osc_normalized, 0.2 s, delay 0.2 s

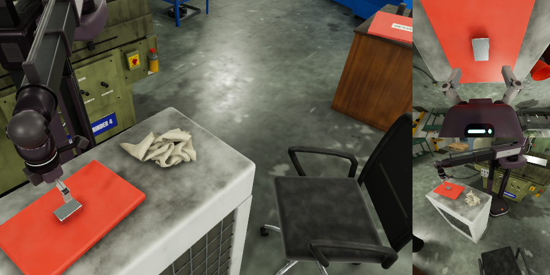R 191 -913 111, 0 0 -100, 74 -67 0, 70. Camera 508 -1413 730, 5 74 -68, 100 -6 1

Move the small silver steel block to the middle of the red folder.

done
